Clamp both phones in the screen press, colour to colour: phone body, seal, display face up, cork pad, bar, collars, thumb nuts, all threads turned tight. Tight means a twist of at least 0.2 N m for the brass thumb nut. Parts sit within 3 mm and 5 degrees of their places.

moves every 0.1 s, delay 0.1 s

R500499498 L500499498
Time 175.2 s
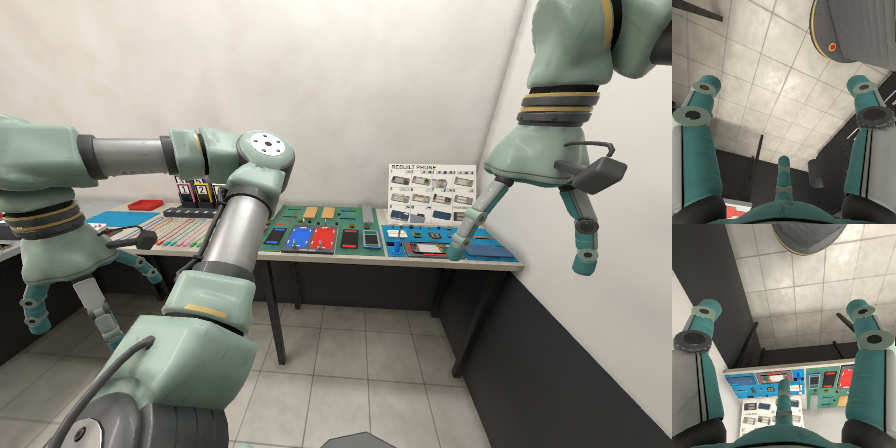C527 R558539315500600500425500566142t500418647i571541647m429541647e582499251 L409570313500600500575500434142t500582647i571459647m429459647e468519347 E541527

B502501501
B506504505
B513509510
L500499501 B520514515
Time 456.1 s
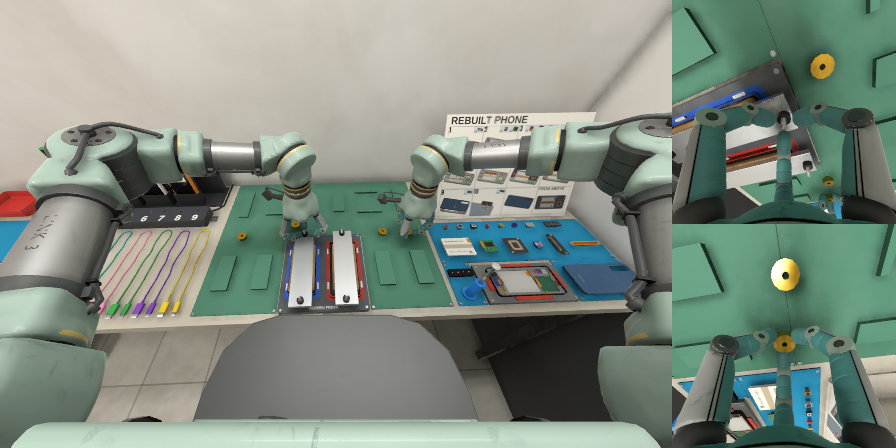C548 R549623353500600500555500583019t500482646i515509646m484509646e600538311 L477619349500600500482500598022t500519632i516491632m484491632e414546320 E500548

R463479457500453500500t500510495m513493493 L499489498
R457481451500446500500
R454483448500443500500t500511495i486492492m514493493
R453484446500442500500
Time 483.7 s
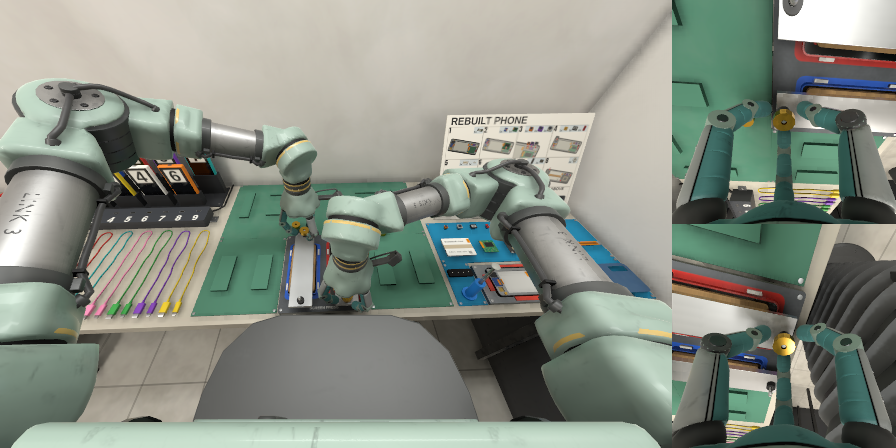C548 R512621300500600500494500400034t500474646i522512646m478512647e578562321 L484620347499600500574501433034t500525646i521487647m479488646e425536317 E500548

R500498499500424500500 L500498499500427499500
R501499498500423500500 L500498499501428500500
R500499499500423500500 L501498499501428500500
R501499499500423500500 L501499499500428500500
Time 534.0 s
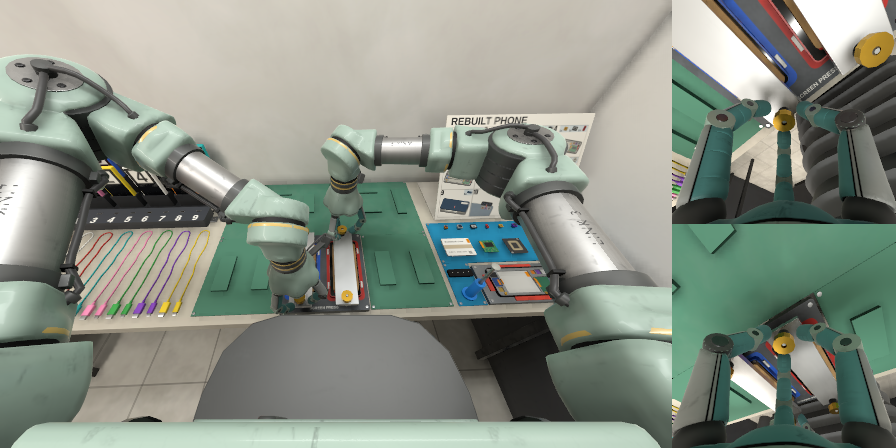C548 R510620348500600500566500425034t500475647i522512647m478513647e574549322 L486620300500600500600500500035t500525647i522487647m478487646e425532316 E500548

R500500499500427500500 L501500498501427500500
R500499499500427500500 L500500499500428500500
R500499499501427500500 L500500499500428500500e493522502
R501499499501428500500 L500499499500428500500
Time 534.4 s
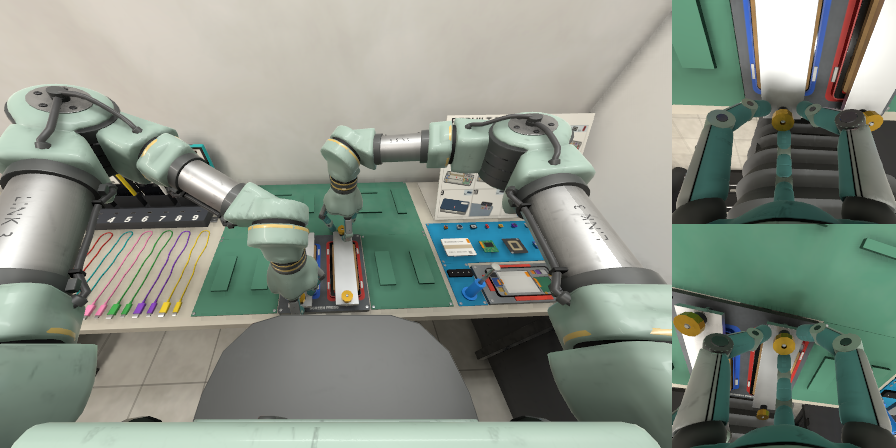C548 R510620348500600500600500494034t500475647i522512647m478513647e573545321 L486620299500600501570500571035t500525647i522487647m478487646e422540317 E500548

R501499499500428500500 L501499499500427500500
R501499499500427499500 L501500498500427500500
R500499499500427500500 L501500499500427500500
R500499499500427500500 L500499499500428500500
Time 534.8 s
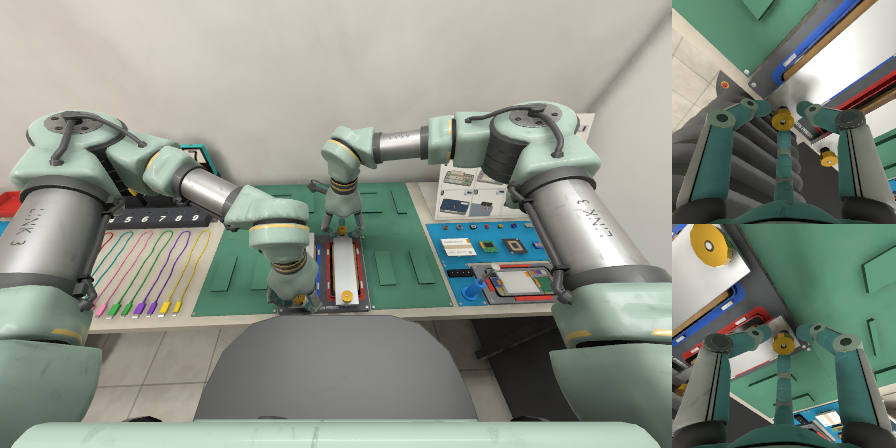C548 R510620348500600500574500568034t500475647i522512647m478513647e572542321 L486621299500600500498500600035t500525647i522487647m478487646e420547318 E500548

R500499498500428500500 L500499499501428500500e494523500
R500498499500428500500 L500499499501427500500
R500499499500427500500 L501499499501427500500
R501499499500427500500e497499500 L501499499500427499500
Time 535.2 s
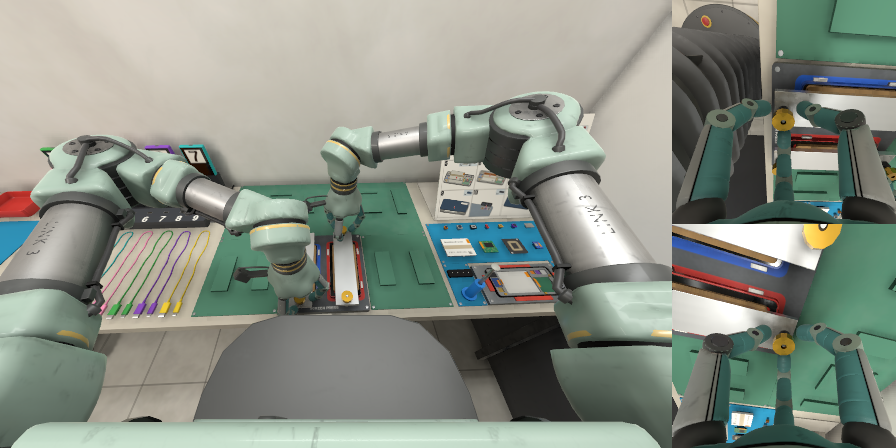C548 R510620348500600500503500600034t500475647i522512647m478513647e571539321 L486621299500600501427499568035t500525647i522487647m478487646e419555318 E500548

R501499499500439500500 L501499499500439499500
R501498499500461500500 L500499499500461500500
hold
R500498499501494500500
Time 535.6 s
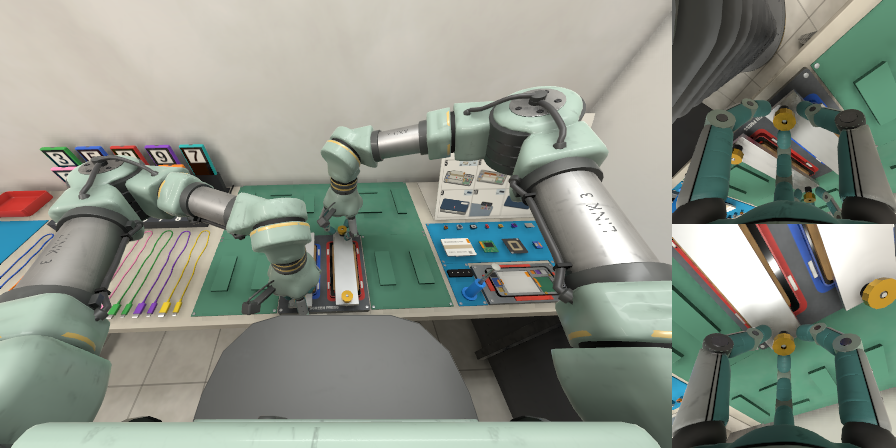C548 R510620348500600500445500583034t500475647i522512647m478513647e571538321 L486621300500600500401500513035t500525647i522487647m478487646e419561317 E500548

L501499498500499500500
R500499499
R500499499500500500500
hold
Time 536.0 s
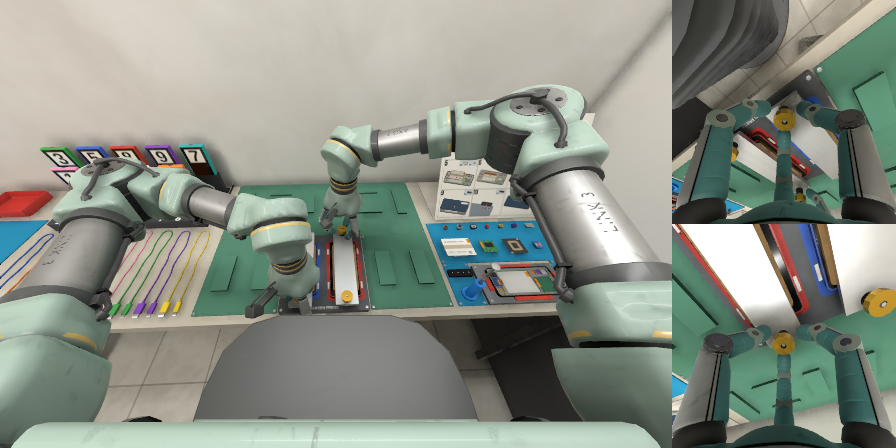C548 R510620348500600500442500582034t500475647i522512647m478513647e571538321 L486620299500600500401500510035t500525647i522487647m478487646e419561317 E500548

hold
Rt500505500i496498500m504498500 Lt500496500i495502500m503502500
Rt500506500m505497500 Lt500495500i495503500m504502500
Rt500506500i496498500m505497500 Lt500495500i495503500m504502500
Rt500502500m502499500 Lt500496500i496502500m504502500
R501499499t500505497i494497497m506496497 Lt500498499i496502498m502501499
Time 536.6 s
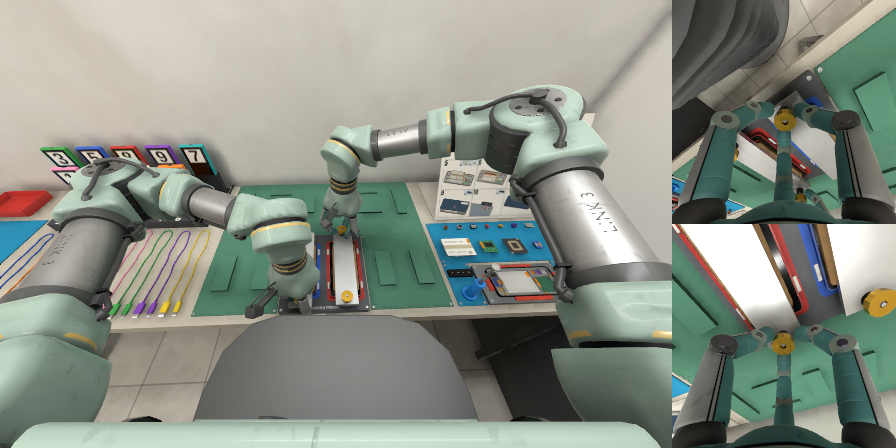C548 R510620348500600500442500582025t500480647i518510647m482510647e571538321 L486620299500600500401500510026t500521647i518490647m481489646e419561317 E500548

Rt500509495i489494494m511494494 Lt500492497i490505495m509505496
R501499499500504500500t500506497i494497497m506496496 L500499500500503500500t500492496
R500498499500523500500t500508497i492496497m508495496 L501499500500522500500t500494497i493504496m505503497
R500498499500545500500t500511495i488493494m513492493 L501498499500544500500t500493497i492505496m506503497e501479501
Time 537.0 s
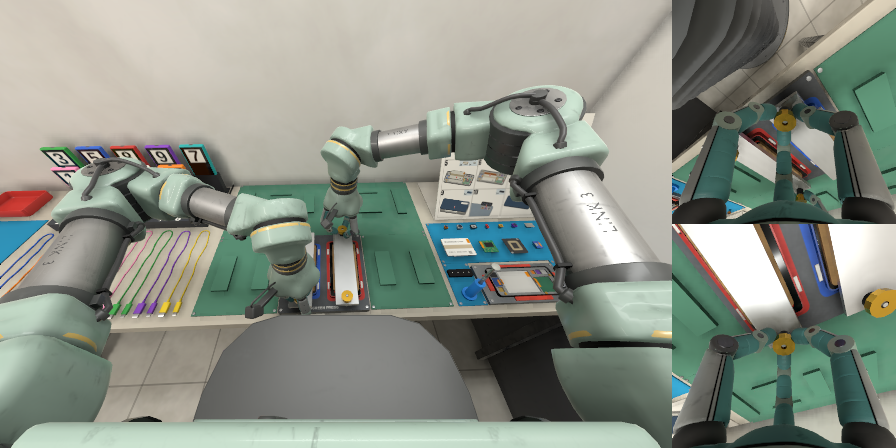C548 R510620348500600500444500583021t500481646i516509645m484509646e571538321 L486621299500600500401500512020t500519646i515491646m485491645e419561317 E500548

R500498499500563500500t500512494i486492492m514491492 L501498499501562500500t500492497i490507495m508505496
R501498499501571500500i487493493 L501498499501571500500t500489495i487509492m511507494
R501498499501573500500t500511495m513492493 L500498499501573500500t500487494i484511491m514508493
R501498499501574500500 L500498499500574500500t500486493i483511489m515509491
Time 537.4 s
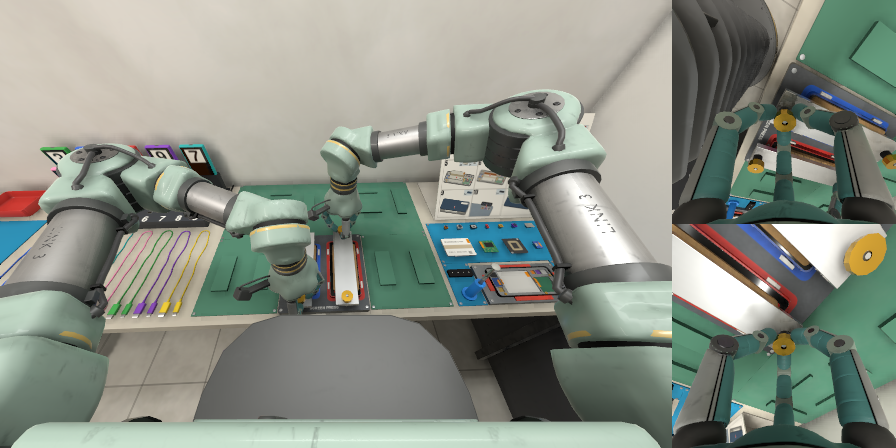C548 R510621348500600500505500600019t500482646i515508645m485509645e572540321 L486621299500600501427499569020t500519646i515491646m485492645e420553318 E500548

R501498499500574500500t500512495 L500498499500574500500t500485493i482511489
R501498499500575500500t500511495i488493493m512492493 L500498499500574500500t500486493i483511489
R501498499500575500500t500513494i486492492m514491492 L501498499500574500500t500491496i489508494m509506495
R501498499501575500500t500514493i484491491m516490491 L501498499500574500500t500490495i488509493m510506494e506473498
